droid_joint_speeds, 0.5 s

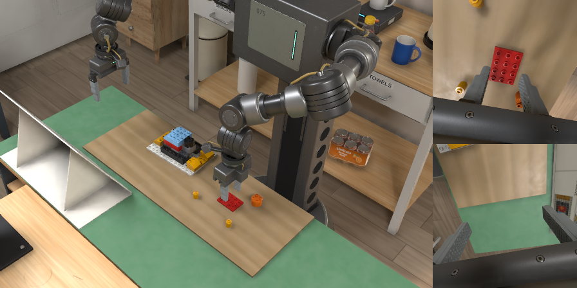R joints 123 30 -129 95 -66 26 -124, 560 -290 190, 0 0 -100, 100 9 0, 110. L joints 106 22 -124 104 -59 8 -99, 516 190 54, 0 0 -100, -100 -3 0, 45. Torso joints 744. Base. Camera 1321 879 1172, -55 -51 -66, -70 71 3

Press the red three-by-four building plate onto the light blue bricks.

[0.00, 0.00, 0.00, -0.01, 0.00, 0.00, 0.00, 0.00, -0.08, -0.02, -0.02, -0.05, 0.04, -0.06, -0.03, 0.59, 0.000, 0.000, 0.000, 0.000]
